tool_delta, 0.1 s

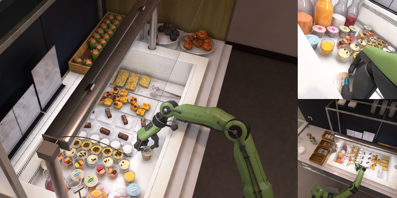R 51 1222 822, 6 98 -21, -97 1 -25, 17, tips 16 24 108, 17 69 109, 6 43 74, -10 40 66. Camera 1283, 4 73 68, 100 -5 0

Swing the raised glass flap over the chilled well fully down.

R501500497500500500496t501503498i500498500m500500499r500500500
